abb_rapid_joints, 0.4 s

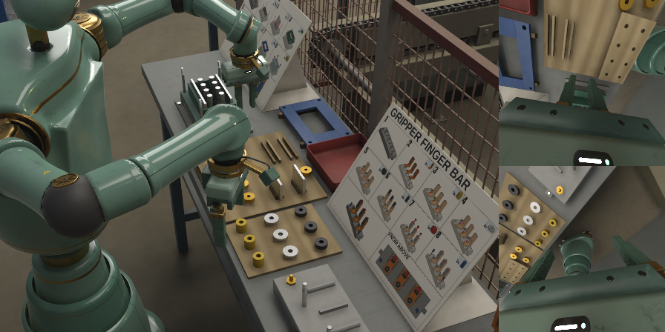R joints 120 49 -105 104 -109 109 -152, 472 -246 219, 0 -1 -100, -17 -98 1, 110. L joints 100 58 -91 111 127 -110 23, 452 281 145, 0 1 -100, -91 -41 0, 24. Torso joints 332. Base. Camera 607 -1144 1041, -8 79 -61, 100 9 -2
T_ROB_R: MoveAbsJ [120.5,48.7,-105.3,104.0,-109.5,108.5,-151.8], vmax, fine, tool0;
T_ROB_R: g_MoveTo 110.0;
T_ROB_L: MoveAbsJ [99.7,58.2,-91.2,111.1,126.9,-110.3,22.5], vmax, fine, tool0;
T_ROB_L: g_MoveTo 23.7;
Set_torso [331.7];
Set_base [0.0,0.0,0.0];

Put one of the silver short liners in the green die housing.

T_ROB_R: MoveAbsJ [120.5,48.7,-105.3,103.9,-109.4,108.5,-151.8], vmax, fine, tool0;
T_ROB_L: MoveAbsJ [99.1,39.8,-91.7,99.4,125.5,-108.3,27.8], vmax, fine, tool0;
